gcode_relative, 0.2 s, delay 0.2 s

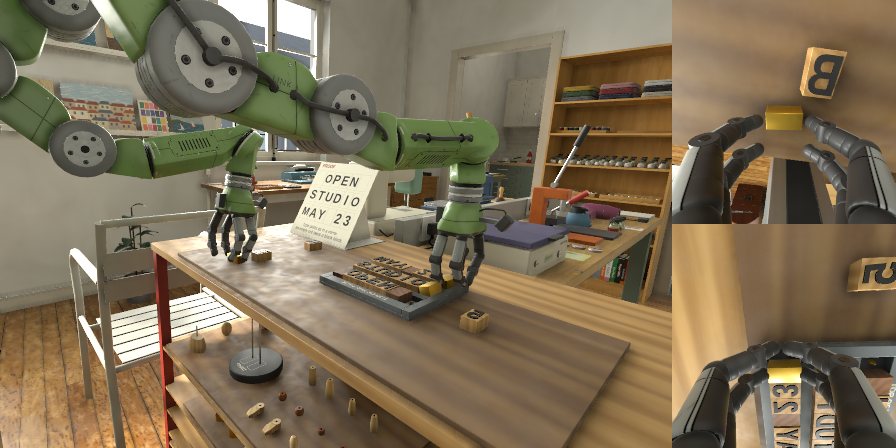R 644 -215 44, 0 0 -100, -99 -10 0, 2, tips 19 -12 143, 18 6 141, -18 25 146, -18 -25 146. L 356 196 35, -17 -4 -98, 25 -97 0, 46, tips 18 31 147, 18 -31 147, -18 -31 146, -18 31 146. Base. Camera 42 -614 285, 60 78 -20, 80 -60 3

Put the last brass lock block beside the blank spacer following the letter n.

T1 G91 G1 X0.1 Y-0.4 Z-0.2 A0.0 B0.0 C0.0 S10.6
T1 M100 (thumb) 0.0 -6.2 1.5
T1 M100 (index) 0.0 7.1 1.5
T1 M100 (middle) 0.0 6.4 2.6
T1 M100 (ring) 0.0 -6.8 2.7
T2 G91 G1 X-0.3 Y0.3 Z-0.7 A0.0 B0.0 C0.0 S30.3
T2 M100 (thumb) 0.0 -9.6 0.0
T2 M100 (index) 0.0 8.8 0.0
T2 M100 (middle) 0.0 9.1 0.0
T2 M100 (ring) 0.0 -8.7 0.0
